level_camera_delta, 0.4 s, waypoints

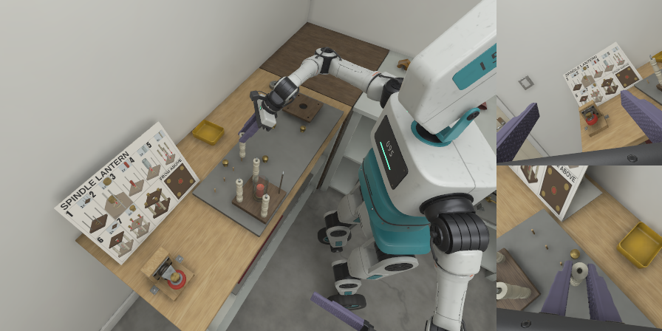R -9 829 725, -54 84 -7, -12 0 99, 23. L 135 697 82, -83 7 55, 53 40 75, 128. Base. Camera 1012, 1 82 58, 100 -2 0

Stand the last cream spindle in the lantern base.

R562389429501470500486 L500500500 B500500500
